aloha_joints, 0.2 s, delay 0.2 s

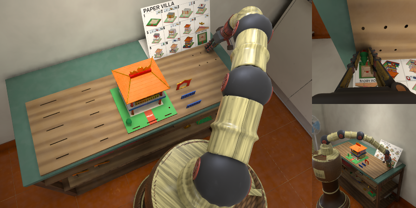R joints 68 68 15 46 23 37 -60, 412 -765 44, 31 -14 -94, 42 91 1, 28. Torso joints 325. Base. Camera 121 173 984, 27 -39 -88, -76 -65 6
[1.186, 1.195, 0.261, 0.811, 0.405, 0.654, -1.054, 0.21, 0.325, 0.000, 0.000, 0.000]

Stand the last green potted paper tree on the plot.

[1.188, 1.183, 0.260, 0.817, 0.401, 0.661, -1.050, 0.19, 0.325, 0.000, 0.000, 0.000]
